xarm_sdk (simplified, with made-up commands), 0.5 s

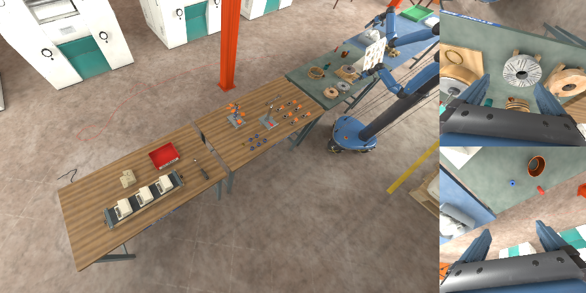R 503 -654 345, 31 -32 -89, 72 69 1, 94. L 423 55 148, 33 -15 -93, 42 91 0, 94. Base. Camera 946 2117 1446, 23 -44 -87, -88 -48 1
right.set_servo_cartesian([503.4, -654.4, 345.2, 179.6, 26.6, 133.7])
right.set_gripper_position(850)
left.set_servo_cartesian([422.9, 55.4, 147.5, 179.7, 21.5, 154.8])
left.set_gripper_position(850)
base.move(0.0, 0.0, 0.0)

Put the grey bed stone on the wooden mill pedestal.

right.set_servo_cartesian([502.4, -652.8, 346.6, 179.6, 26.8, 133.7])
left.set_servo_cartesian([422.2, 56.7, 147.7, 179.8, 21.6, 154.8])
base.move(9.9, -27.9, 2.6)
